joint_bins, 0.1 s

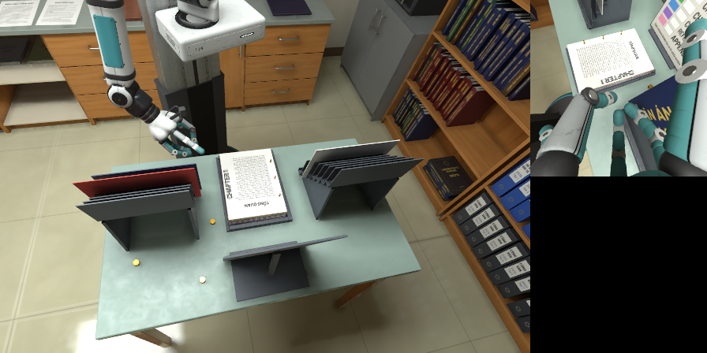R joints 60 41 128 65 45 -26, 369 -209 224, 47 46 -75, 4 -86 -50, 18, tips 0 -17 147, 113 -37 129, 10 14 147, -10 14 147, -111 -36 131. Torso joints 897. Base. Camera 990 -401 978, -43 37 -82, 56 83 8

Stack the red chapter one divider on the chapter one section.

127 122 125 119 127 127 29 128 128 128 128 128 128 128 128 128 128 128 128 128 128 128 128 128 128 128
